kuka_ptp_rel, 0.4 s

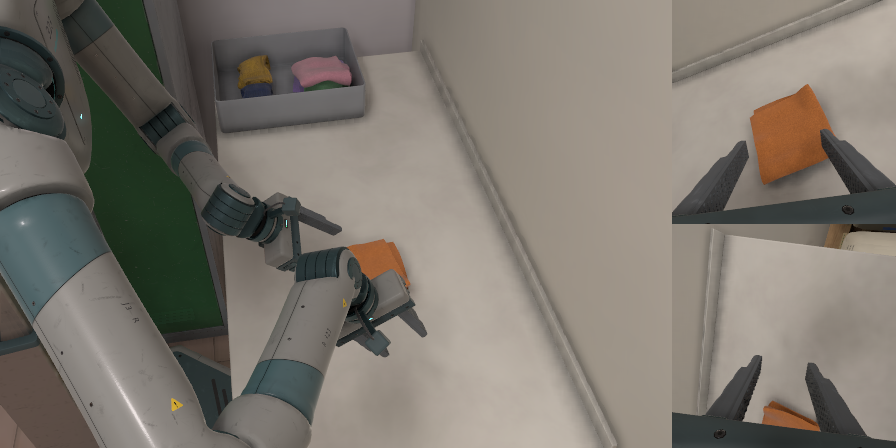R joints 37 67 -69 126 33 -62 -22, 515 -342 152, 47 8 -88, -88 4 -47, 58. L joints 21 4 -75 104 -23 -94 56, 487 -90 88, 72 0 -70, -19 -96 -20, 96. Torso joints 936. Base. Camera 258 -855 1029, 20 65 -73, 95 -30 -1

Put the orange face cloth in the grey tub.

R: PTP_REL {A1 0.70, A2 0.39, A3 0.19, A4 -0.60, A5 1.32, A6 0.16, A7 -1.15}
L: PTP_REL {A1 -3.03, A2 -1.33, A3 3.95, A4 -2.07, A5 -2.64, A6 3.32, A7 9.03}
L: GRIP(100.0)
